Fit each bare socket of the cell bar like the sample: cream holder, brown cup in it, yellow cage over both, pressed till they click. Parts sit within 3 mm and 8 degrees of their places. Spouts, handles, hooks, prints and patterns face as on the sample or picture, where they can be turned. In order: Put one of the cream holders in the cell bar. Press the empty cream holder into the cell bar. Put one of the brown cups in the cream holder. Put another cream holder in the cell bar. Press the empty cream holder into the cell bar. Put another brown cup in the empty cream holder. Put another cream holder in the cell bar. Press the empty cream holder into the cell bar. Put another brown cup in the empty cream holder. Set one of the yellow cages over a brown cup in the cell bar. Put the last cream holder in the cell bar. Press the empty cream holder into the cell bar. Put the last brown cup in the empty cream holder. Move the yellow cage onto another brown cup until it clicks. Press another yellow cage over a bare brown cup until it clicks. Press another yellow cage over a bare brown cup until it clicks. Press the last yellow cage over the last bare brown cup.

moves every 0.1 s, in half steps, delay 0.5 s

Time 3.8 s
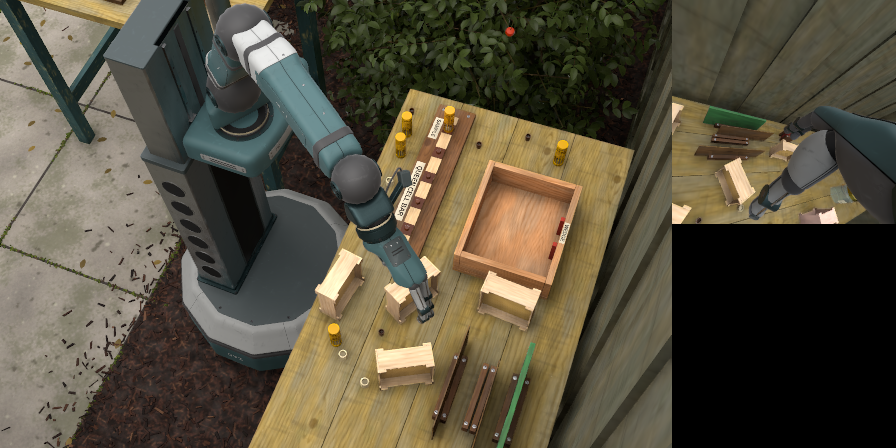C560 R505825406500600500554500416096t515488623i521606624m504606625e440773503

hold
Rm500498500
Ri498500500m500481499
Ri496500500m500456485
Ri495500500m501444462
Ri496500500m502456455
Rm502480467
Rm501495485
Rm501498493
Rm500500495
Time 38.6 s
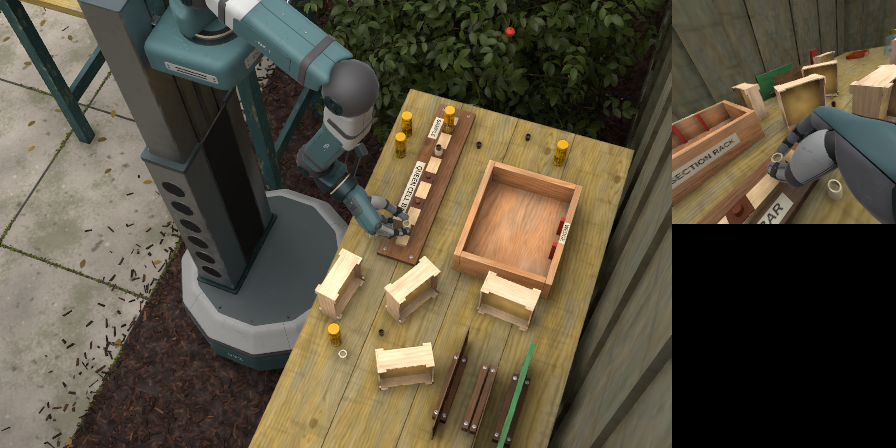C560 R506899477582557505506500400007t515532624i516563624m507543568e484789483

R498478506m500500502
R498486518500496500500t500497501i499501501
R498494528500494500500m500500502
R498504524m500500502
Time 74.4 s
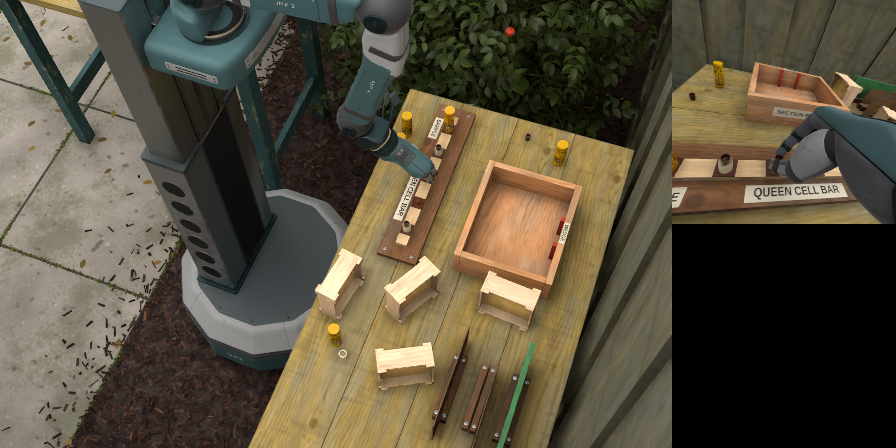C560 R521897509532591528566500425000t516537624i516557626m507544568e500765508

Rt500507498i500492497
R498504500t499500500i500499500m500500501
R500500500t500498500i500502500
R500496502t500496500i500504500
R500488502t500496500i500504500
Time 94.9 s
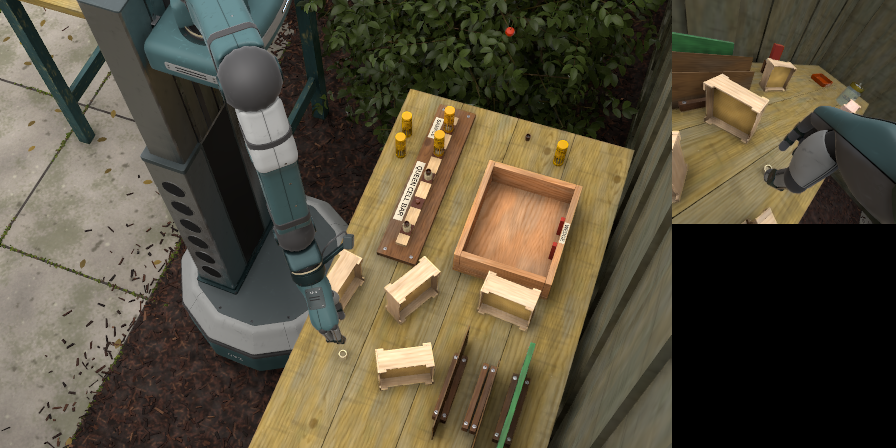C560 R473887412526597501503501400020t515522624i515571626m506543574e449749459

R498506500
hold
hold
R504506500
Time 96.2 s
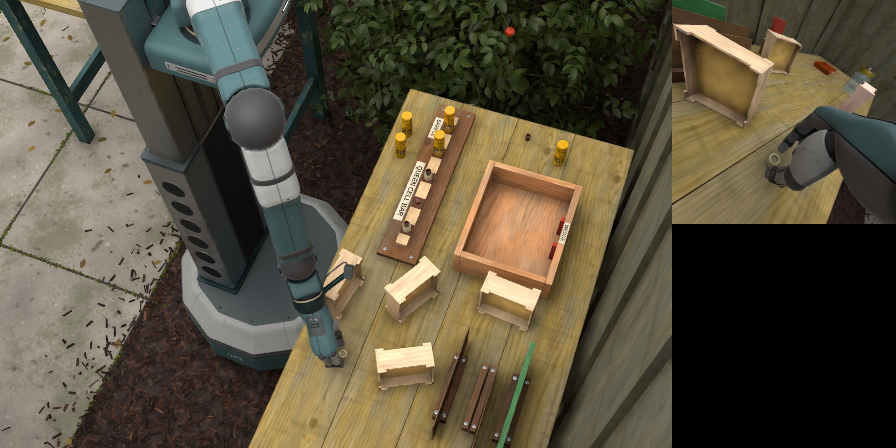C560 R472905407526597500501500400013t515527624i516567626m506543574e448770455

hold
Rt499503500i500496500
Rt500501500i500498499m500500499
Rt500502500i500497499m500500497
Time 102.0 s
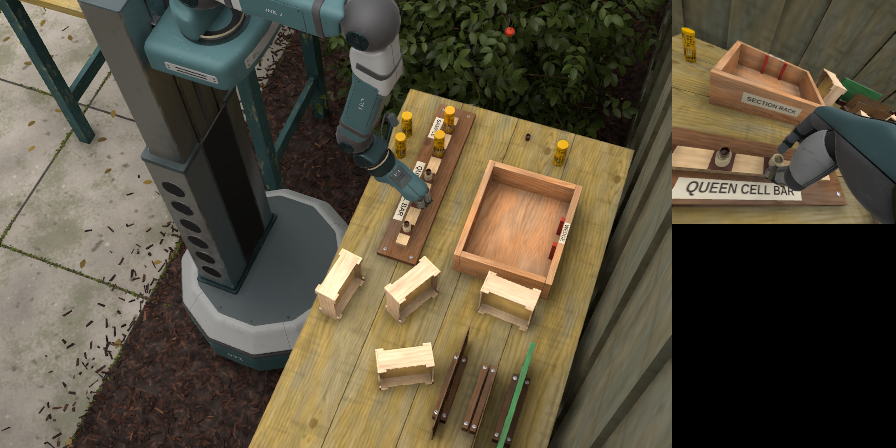C560 R515898493519597518568500427014t515527624i515567626m507544571e494761496

R496478506
R486486514500498500500
R478496522
R482504520500498500500
R492510510
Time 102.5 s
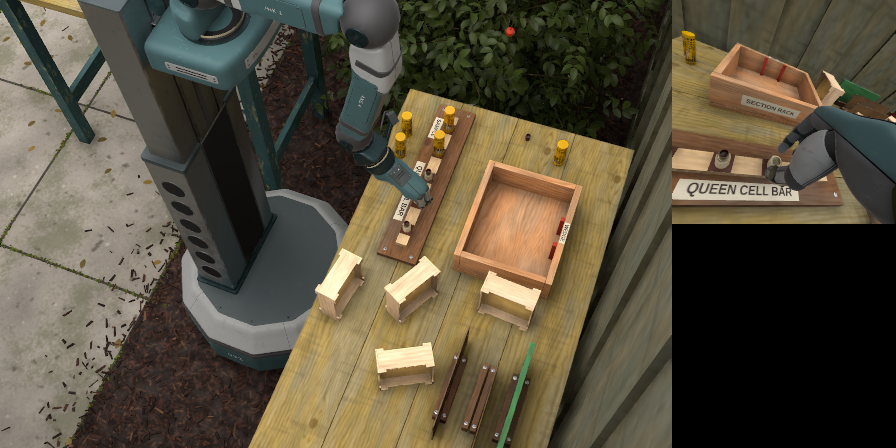C560 R514896493519597518568500427014t515527624i515567626m507543574e494759496

R496514504
R500516502
R500520502
R498524504
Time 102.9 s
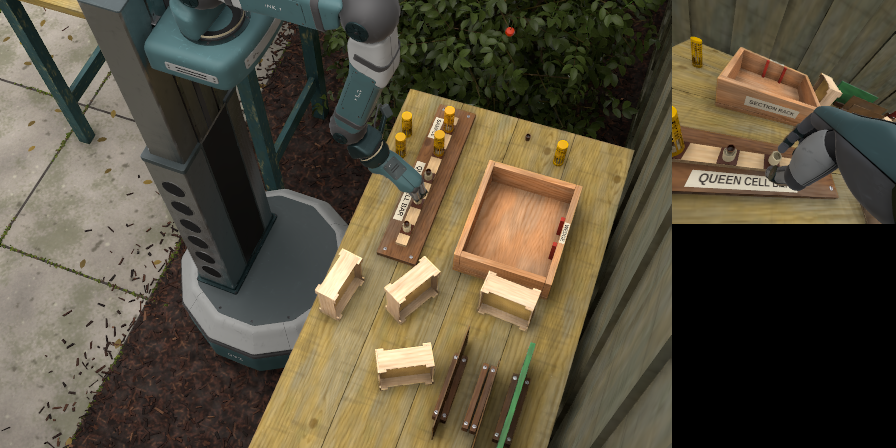C560 R511894496519597518569500428014t515527624i515567626m507543574e494757497

R496526504
R496528504
R496526506
R496528508502498504500
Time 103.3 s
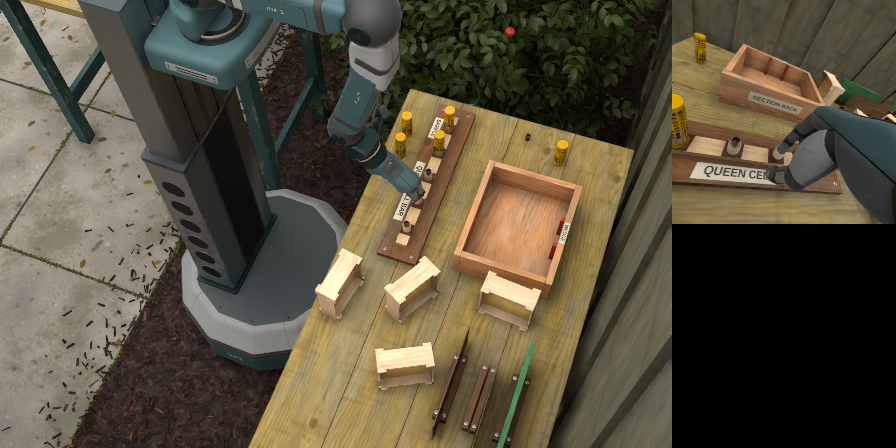C560 R511897497519597518569500428014t515527624i515567626m507543574e495760497

Ri499502501
hold
Ri498503501
hold
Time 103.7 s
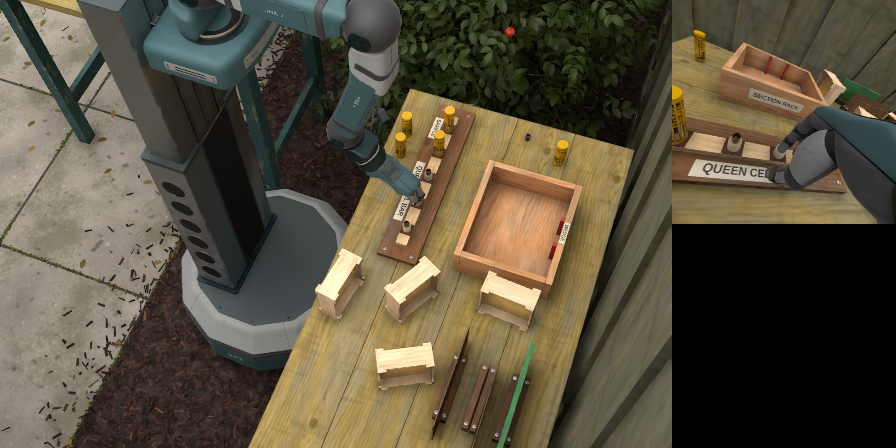C560 R511899496521596517569498428013t515527624i516566625m507544574e495764497

R496524508
R496510506i498504502
R498496504
R502484500504502506500
R504474500t500499500
R512468506502498500500
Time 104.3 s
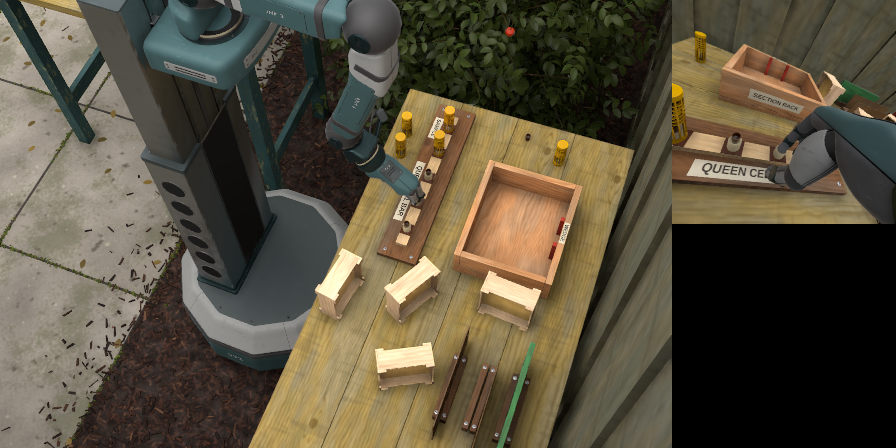C560 R511899496522596516570496429013t515527624i516565624m507544574e495765497

R526470514502496500500i501498499
R546472524504494498500
R562474534506494494500
R578478544510498490500
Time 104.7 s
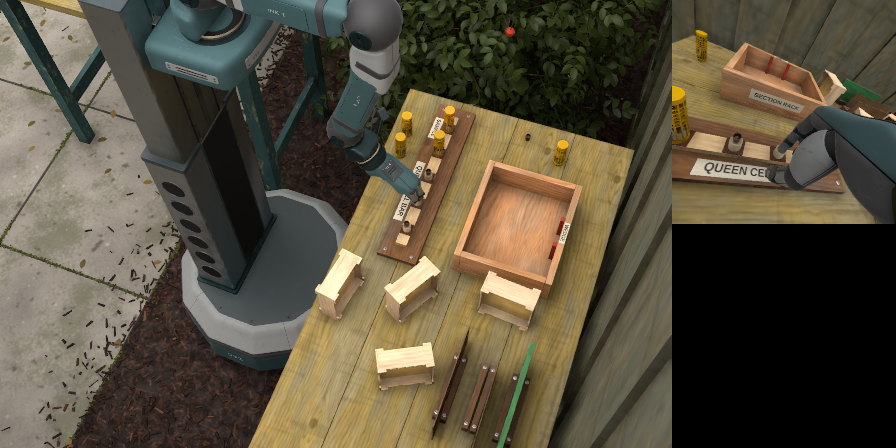C560 R511898497519597517570499428015t515527624i514569626m507544574e495762497

R588480548514504486500
R588484550518508482500
R588486550520510478500
R588492552522510476500
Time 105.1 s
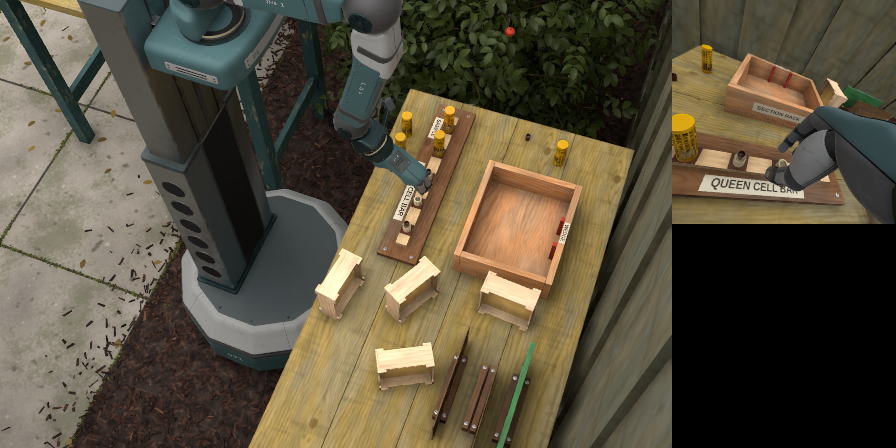C560 R516891499519596520571500430015t515526624i515568626m507544574e495755501

R588498552522510476500
R588514550520508476500
R584530546518504478500
R580546544514502484500
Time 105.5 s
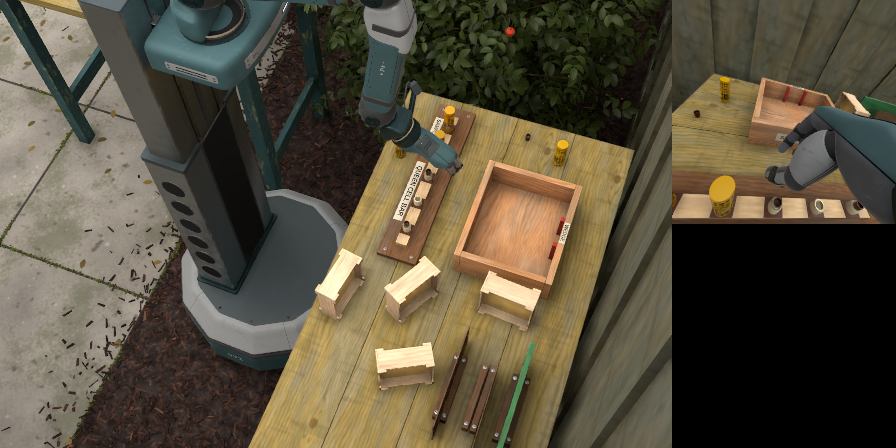C560 R534887509529592528570500429014t515526624i515567625m507544574e499752511

R574556540510500488500
R560556532506498492500
R544552524504498494500
R530540514502498496500
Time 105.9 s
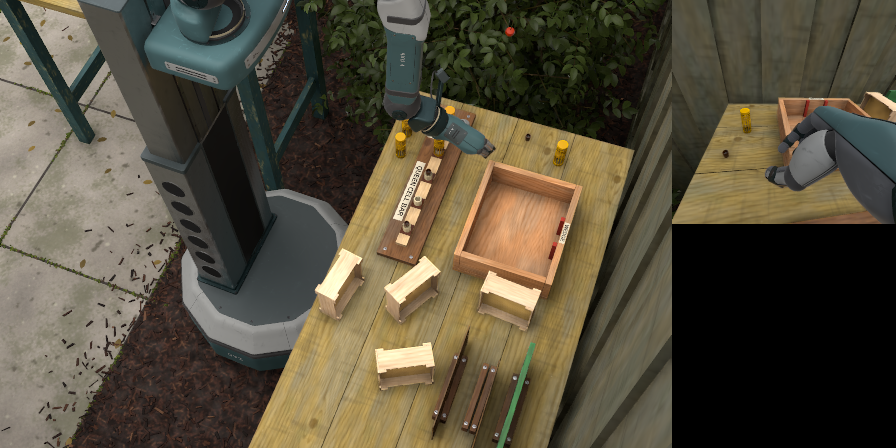C560 R553886520545580539565500424014t515526624i515567625m507544574e502758520

R520528508
R510514504
hold
hold
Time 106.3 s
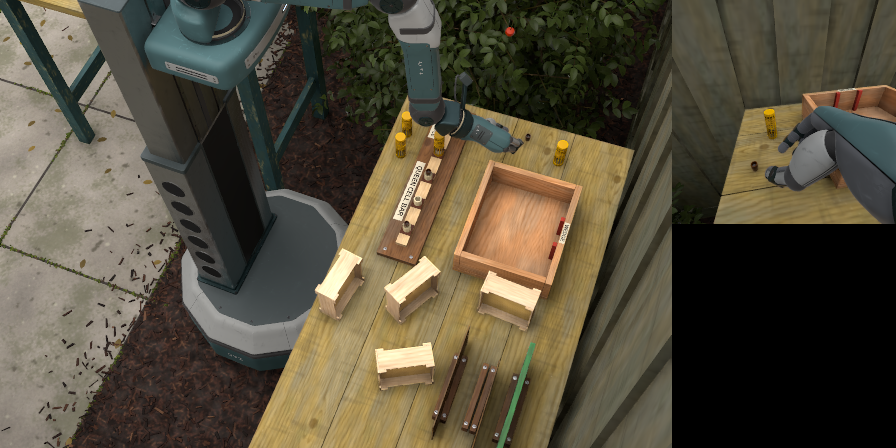C560 R569897529552572546566501425014t515526624i515567625m507544574e504775527

hold
hold
R508506506500498500500
R514512512t500504500i500495500
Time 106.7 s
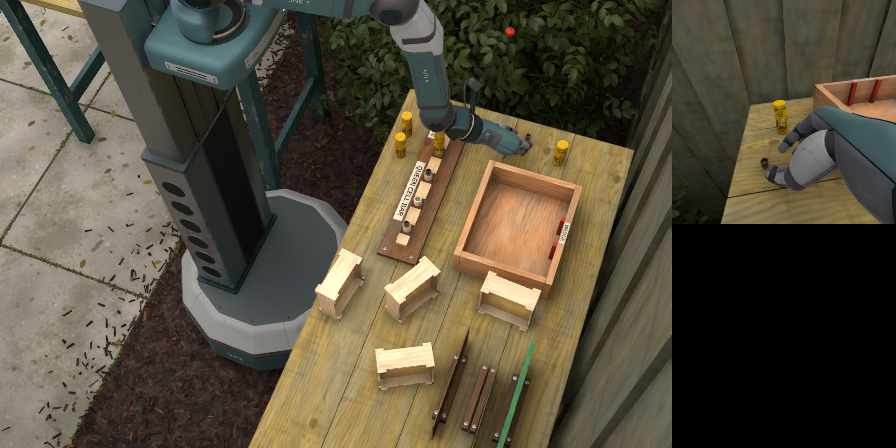C560 R574903532553570547567500425014t515526624i515567625m507544574e503783529

R516514514500496500500
R516512514t500504500i500495500
R514510510500498500500t499500500i500499500
R510508508500498500500t500501500i500498500m500500499
R506506506t500502500i500499500m499500500
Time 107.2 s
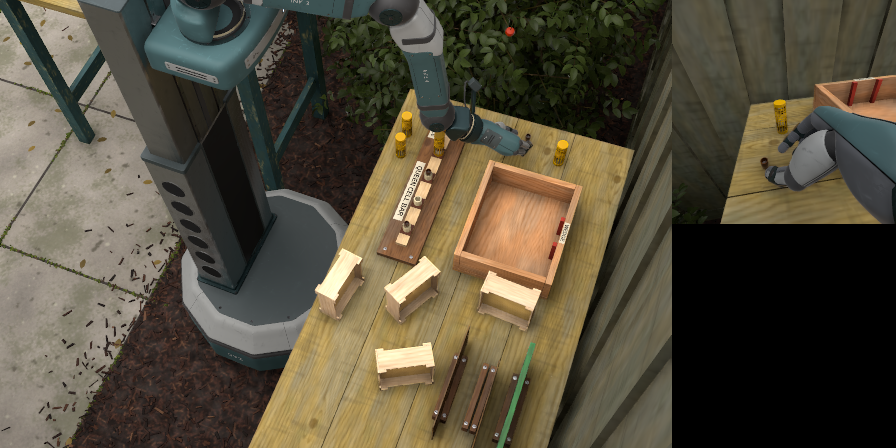C560 R574903532553570548567500426014t515526624i515567625m507544574e503783529

Rt500501500i500498500m500500499
Rt500502500i500499500m500500501
Ri500498500m500500499
R500500500t500504500i501495500m500500501
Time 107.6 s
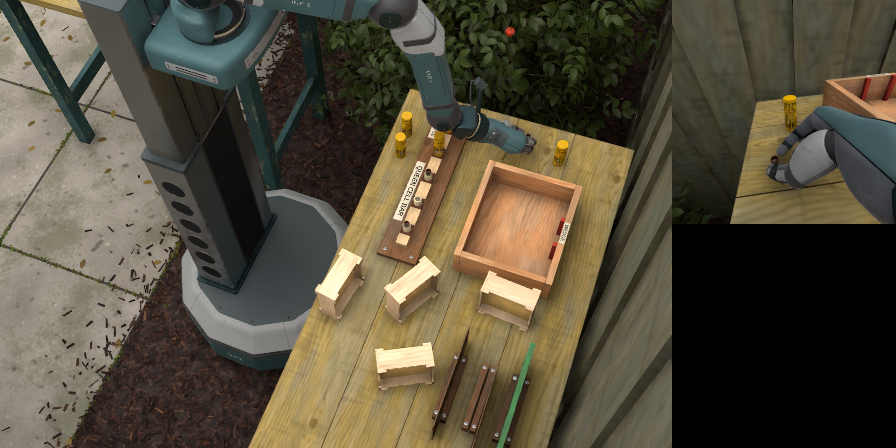C560 R578906535552570549568500427008t515530624i515562625m507544574e503787531

Rt500504500i501495500
Rt500504500i501494500
Rt500501499i500498499
Rt500501499m500500499
Rm500500498
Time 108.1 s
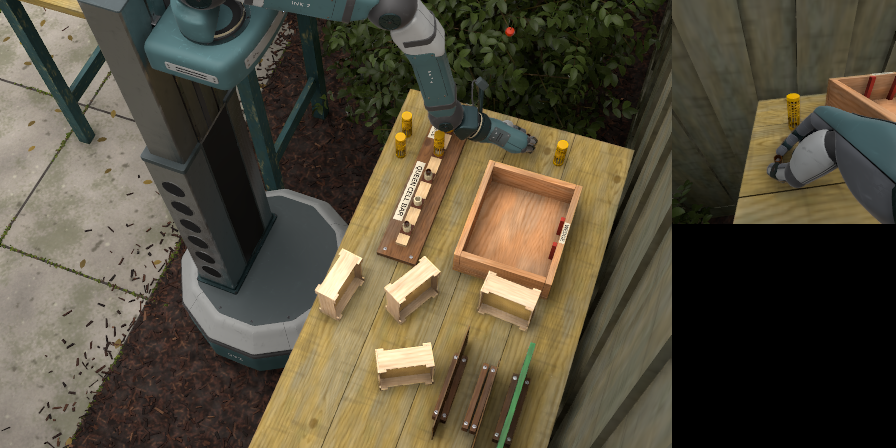C560 R579907536551570549569500427006t515531624i516561626m506543574e503788531

hold
hold
R498492498
R494482496
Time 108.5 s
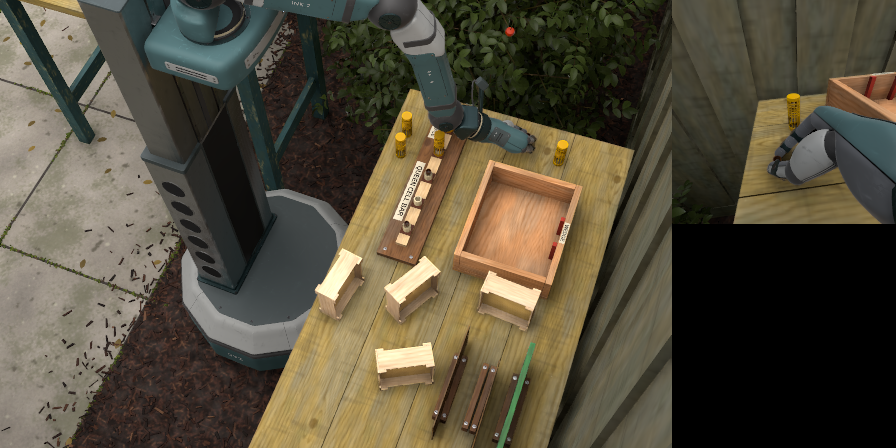C560 R579907536551570549569500427002t515533625i516557626m506543574e503788531

R488466492
R476454484500502500500
R454444470500506502500
R432442456498508502500
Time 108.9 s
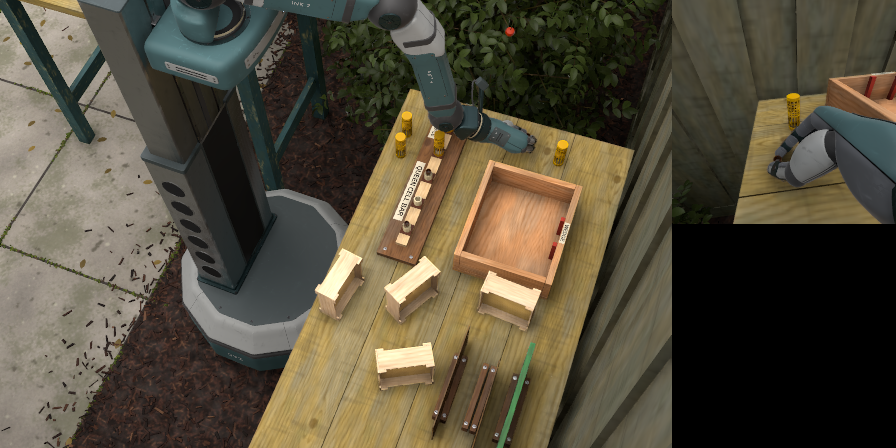C560 R579907536551571549569500427003t515533624i516557625m506544573e503788531

R422444448496510504500
R418452446496510504500
R414462446496510506500
R410474442494510508500
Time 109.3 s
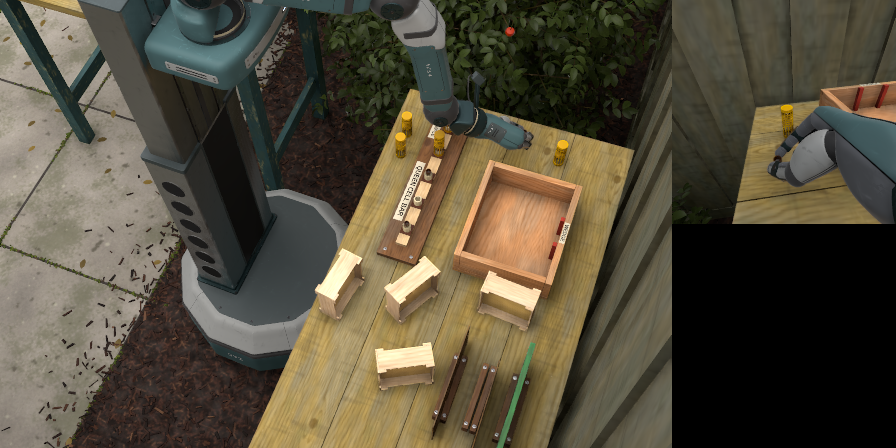C560 R575899533552571548568500426003t515533624i516557625m506544573e504781530

R408488440494510510500
R408502438494512510500
R408508438494514508500
R408512438496516508500
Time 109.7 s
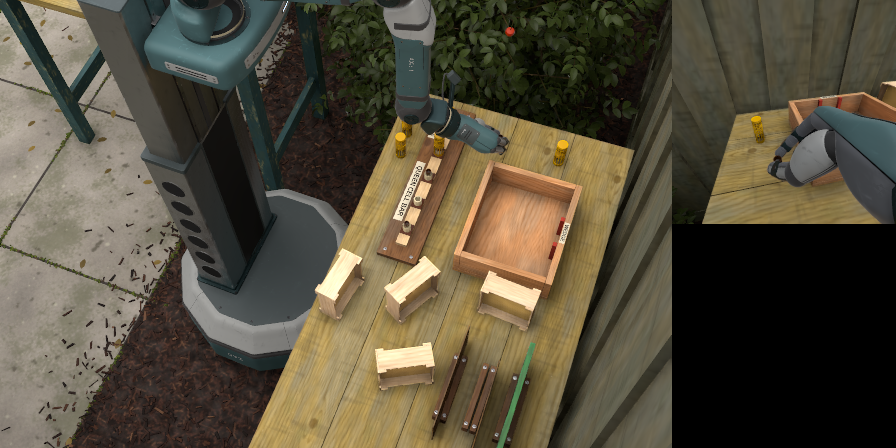C560 R560889523553573543563500422003t515533624i516557625m506544573e503765523

R408512440496518506500
R414514442498518504500
R428524452498516504500
R446530464498514502500
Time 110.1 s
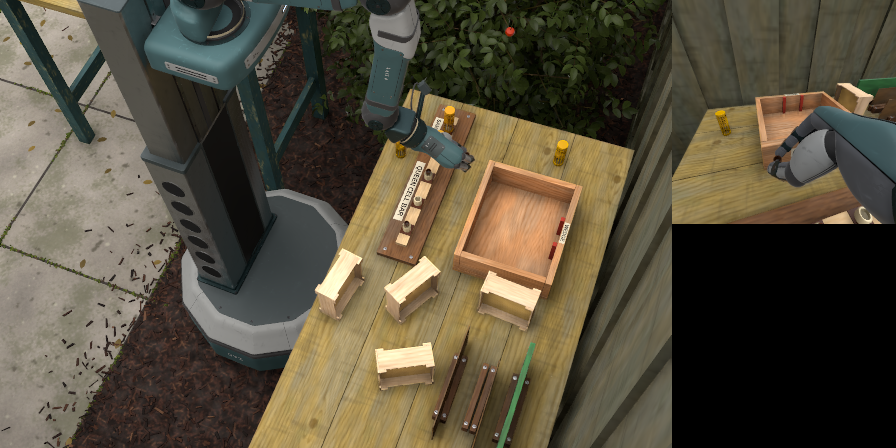C560 R539886509552578534555500417003t515533624i516557625m506544573e500759513

R466530478500510500500
R484522488
R494512494
hold
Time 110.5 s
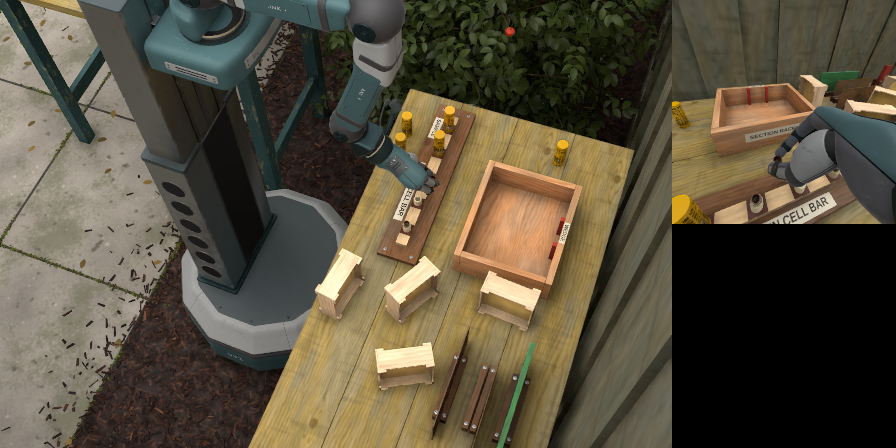C560 R520889497553581526544500410003t515533624i516557625m506544573e496761500

hold
R500500498500500500500
hold
hold
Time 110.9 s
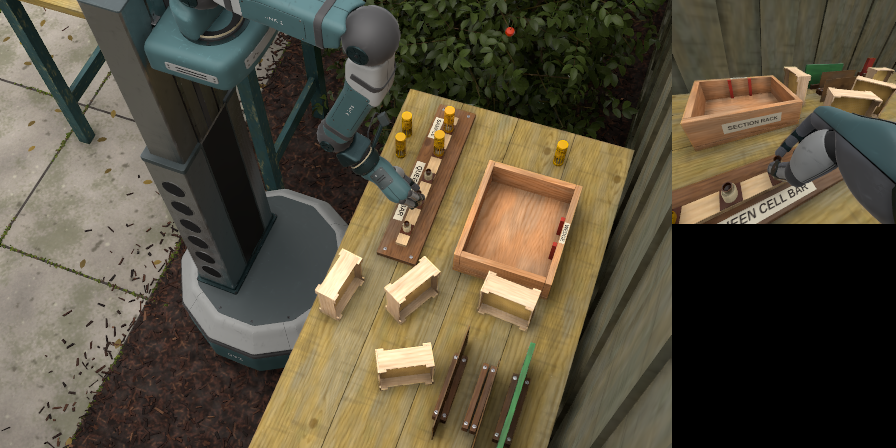C560 R514894493554581523539500408003t515533624i516557625m506544573e494768494

R500504500t500503500m500500498
R498508502i500498500
R500508502
R502506500
R500506500504506492500t500503499i501496499
R496506500506512484500
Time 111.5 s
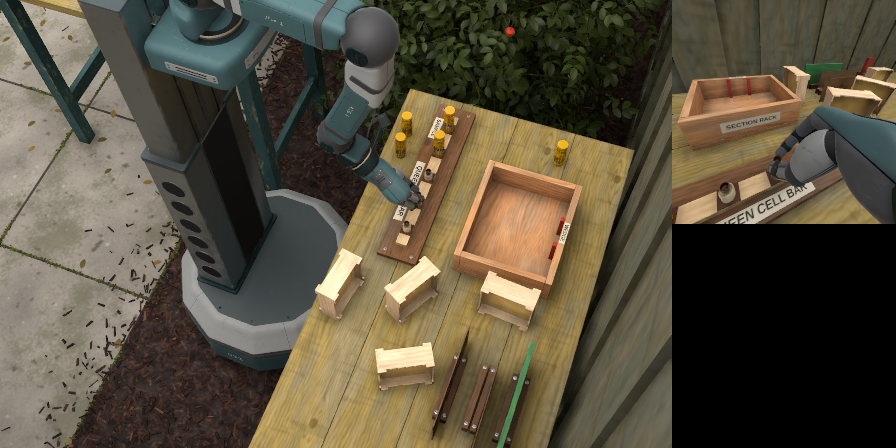C560 R514895492554581523539500408003t515533624i516557625m506544573e493769494

R494506500508514480500
R494504500506512480500
R494502500504508486500
hold
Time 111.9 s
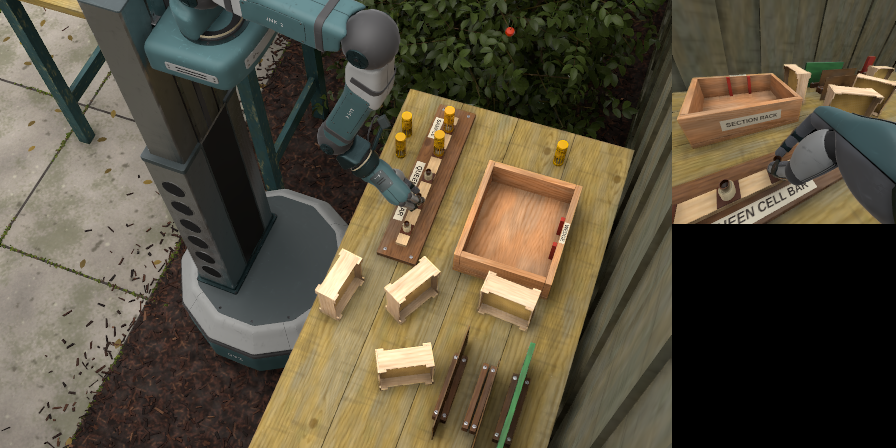C560 R514896493554581523539500408002t515534625i516558626m506544571e494770494

R500500498
hold
hold
hold
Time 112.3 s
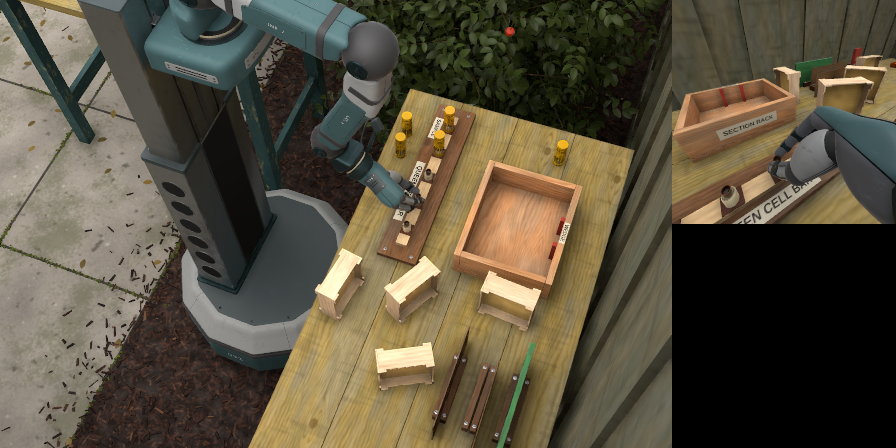C560 R514897493567572521530500405002t515534624i516557626m506544571e493777494

R500502500t501507498i501494498
Rt501512496i501489496m500500498
R498506502t501516495i502485494m500500497
R498510502m500500497
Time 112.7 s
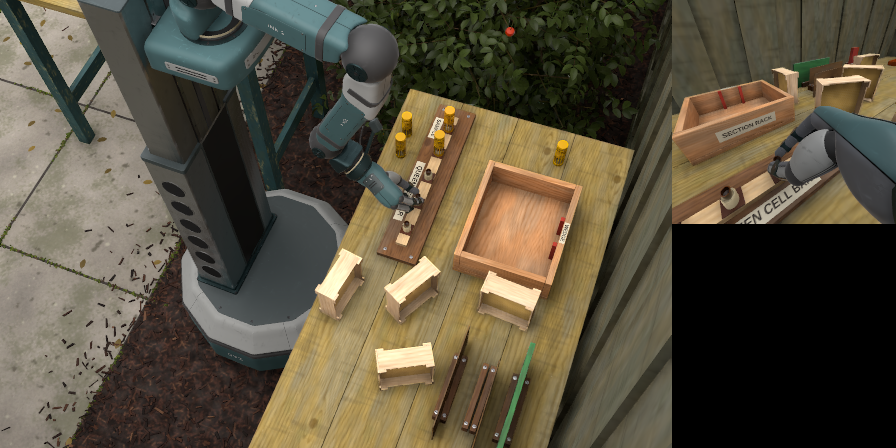C560 R513897492568571521529500404002t515533624i516557626m506544571e493779494

R498512502i503485494m500500497
R498510502m500500497
R498508502m500500497
hold
Rm500501498
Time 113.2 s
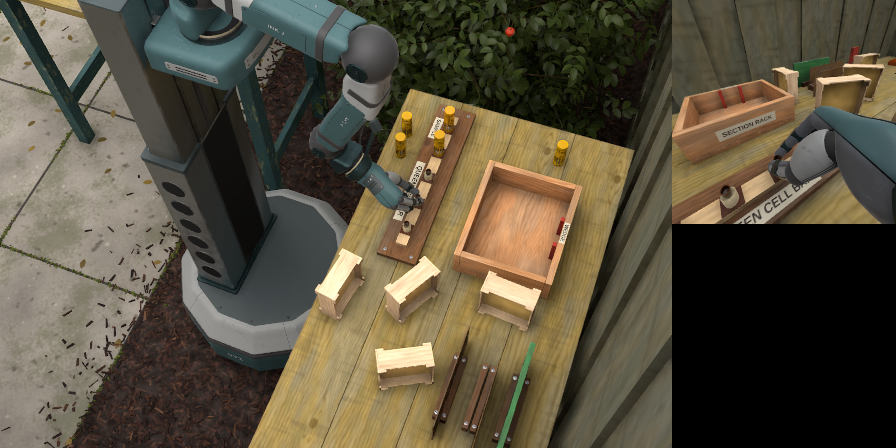C560 R513898493568571521529500404000t516535624i516556625m507544569e493779494

hold
Rt500511497i501488496
Rt500504499i500496499m500499500
R500504500t500499500i500501500m500499501
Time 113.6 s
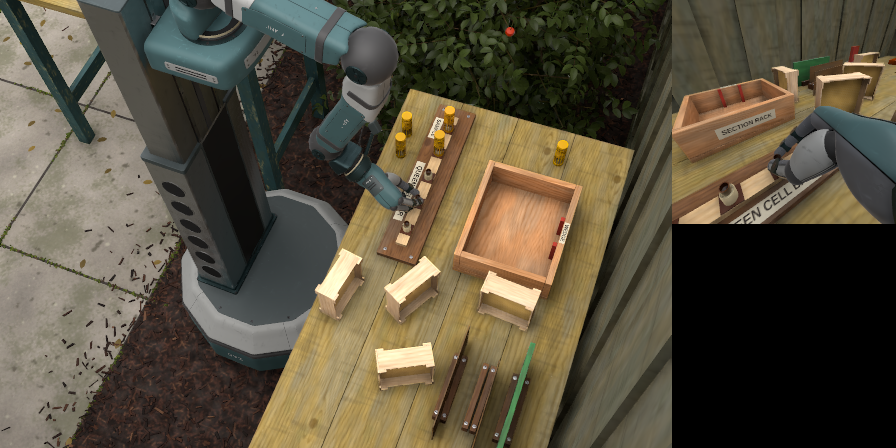C560 R513899493568570521529500404000t517535624i517556625m507544565e493781494

R500500500t500497500i500503500
R500496500t499496500i500504500
R500486500
R498478500t500499500i500503500m500500501
R486478500500502500500t499499500i499502500m500499503
R474484500500504500500m500500506
R468492502500504500500m500500503
R468498502500504500500t499499500m500500502
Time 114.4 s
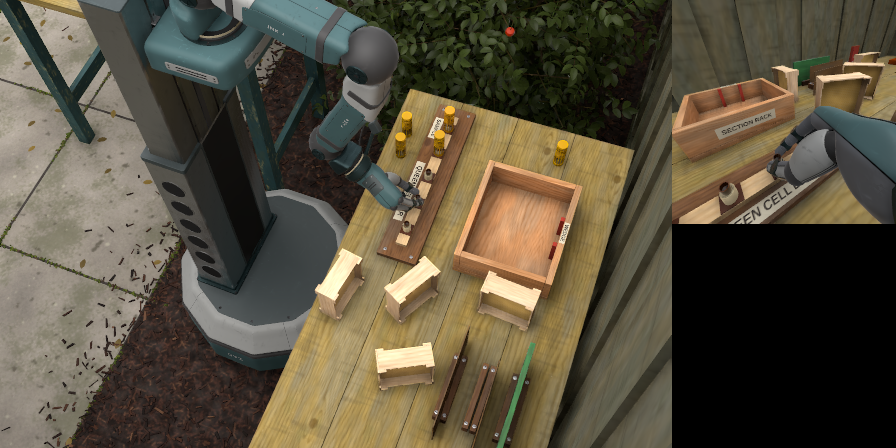C560 R513898493568571521530500404004t517533624i517560626m507544565e493780494

R480502502i499501499m500500502
hold
Rm500500502
Rm500500502
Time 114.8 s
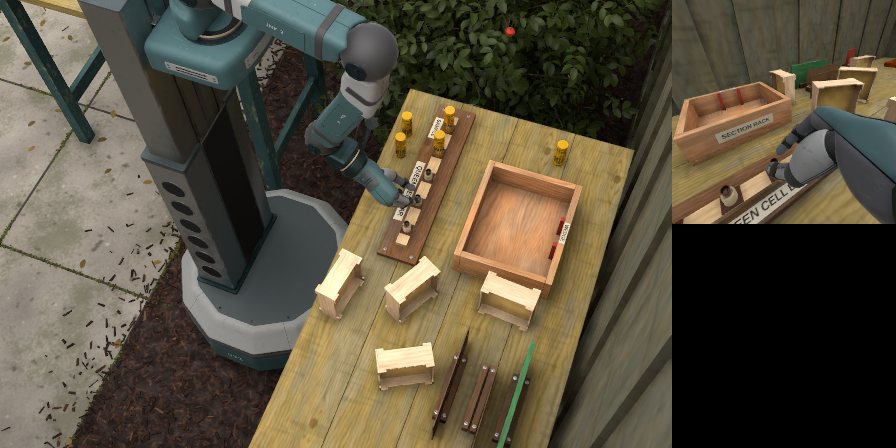C560 R510894493568571520528500404007t516531624i516563626m507543567e493777493

R500498500t500493500i500507500m500500502
R508490508500498498500t500489500i500511500m500500502
R518482518500494498500m499500502
R530472534502490496500
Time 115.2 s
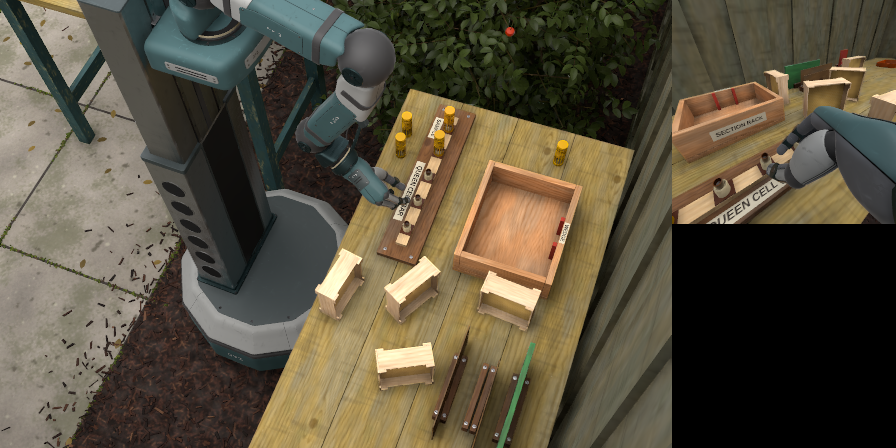C560 R506894493568571519526500404008t516530624i516563625m507543571e492779491

R538464550504486492500
R542464570504482486500
R542468586506480482500
R534480584508480484500
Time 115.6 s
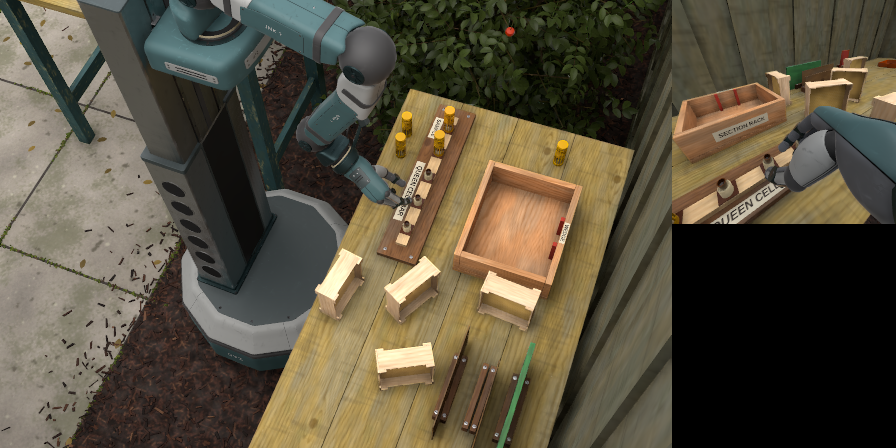C560 R507893494568570520528500404019t516523624i515571625m507543573e492778492

R526490572506482488500
R520498554504486492500
R514500536502490496500
R508500520502496498500
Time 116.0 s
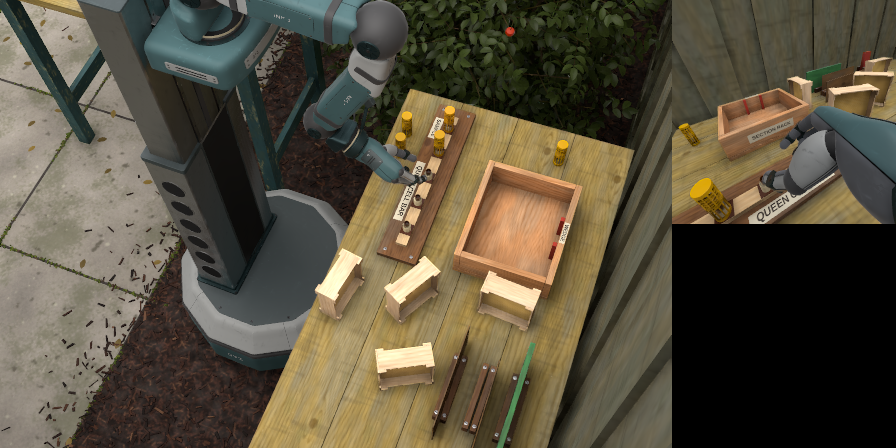C560 R515886506571565529538500408024t516520624i515574625m506543574e497773501

hold
hold
hold
R508508504500498500500
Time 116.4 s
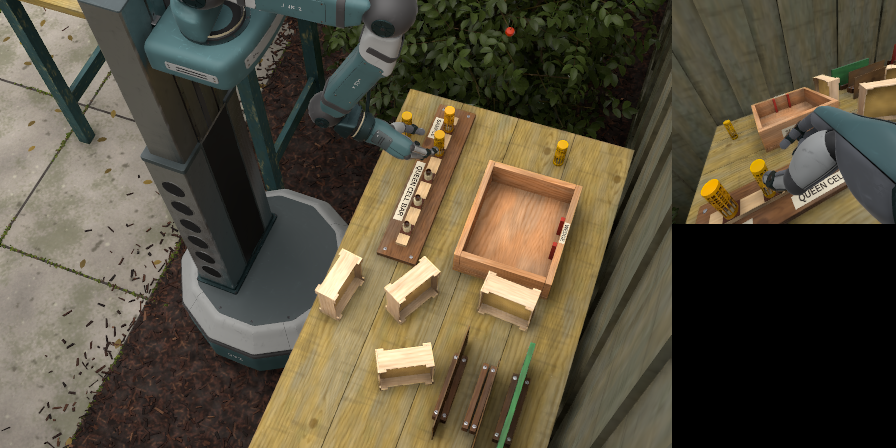C560 R520883520571558539548500412024t516520624i515574625m506543574e502774514

R516516510500496500500t500505500i500497500
R520520512500496500500
R520520512500496500500
R516516510500496500500t499503500i499497500
R510510506
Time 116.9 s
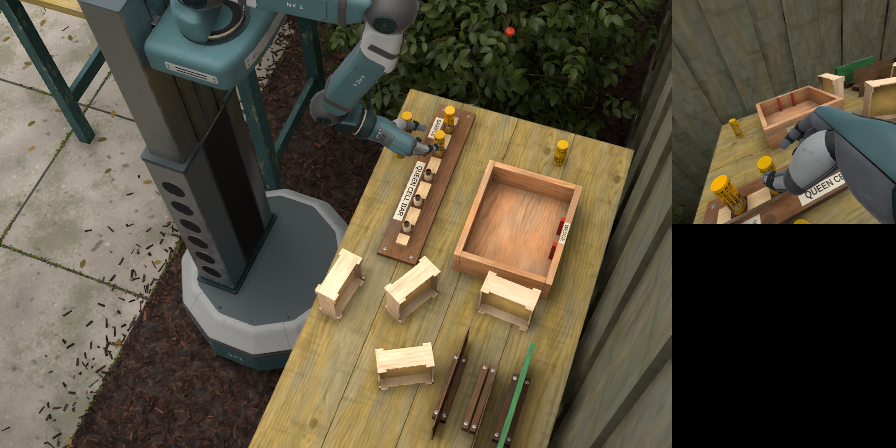C560 R521883522571557541549500413024t516520624i515574625m506543574e502775517

R506506504i500497500
R504504502t500499500i500501500
Rt500503500i500497500m500500499
Rt500501500m500501500
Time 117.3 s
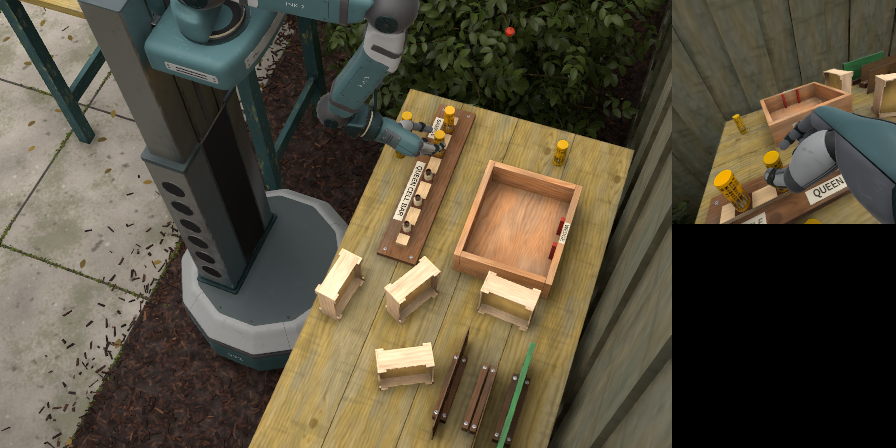C560 R525887524570557543552500414019t516524624i516572625m506543574e503777519

Rt500502500i500498500
Rt500503500i500497500
Rt500504500i500496500m500500501
hold
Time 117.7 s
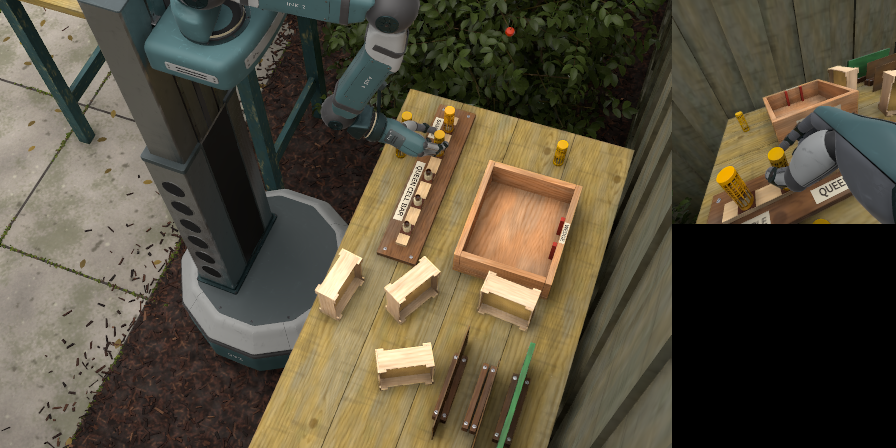C560 R526889525570557544553500415017t515525624i515570625m506543574e503778520

Rt500503500i500496500
Rt500499500i500499500
Rt500503499i500497499m500500498
Rm500500497
Rt500504499i500496499
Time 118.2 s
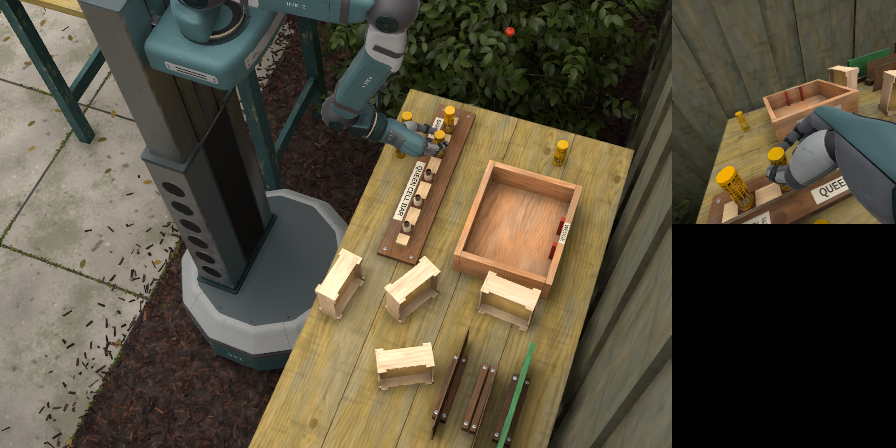C560 R527889525569557544553500415012t515529624i515567625m506544574e503778520

Rm500500497
Rm500500497
hold
Rm500500498
hold
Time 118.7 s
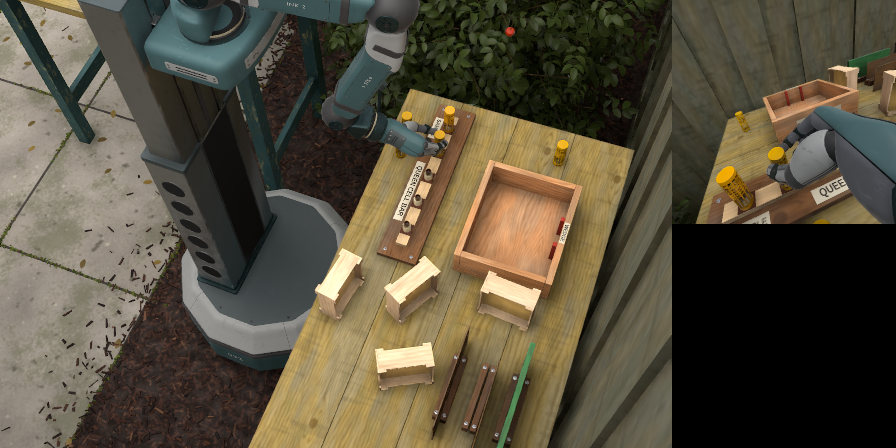C560 R527889525570557544553500415010t515530624i515565625m506544572e503778520

R500492500
R500482500
R500470500
R498464500
R494466490500502500500
R490472478500506500500
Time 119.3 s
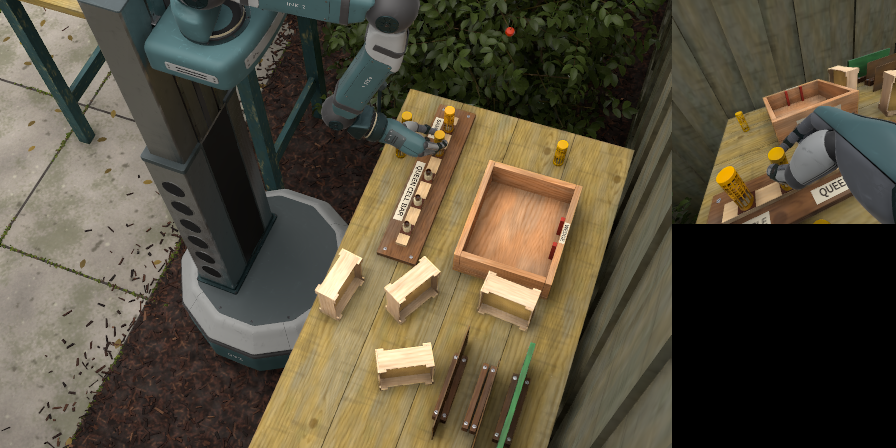C560 R527889525570557544553500415010t515530624i515565625m506544569e503778520

R484474462500510500500
R478472448500516500500
R472476434500520500500
R468486424500522500500
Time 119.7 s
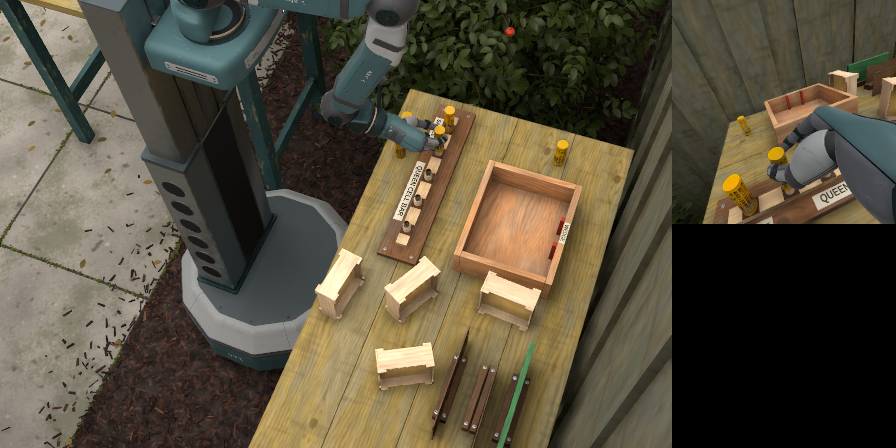C560 R526883525570557543553500415010t515530624i515565625m506544568e503773520

R466500422500524500500
R468514424500524498500
R472520436500520500500
R478522450498514500500
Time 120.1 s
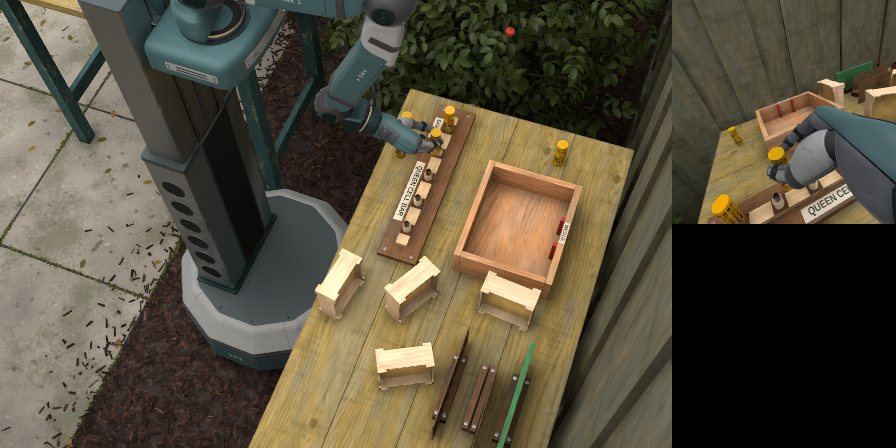C560 R523877518572558538546500411010t515530624i515565625m506544568e502767514

R484518468498510500500
R490512478500506500500
hold
R498502496500502500500
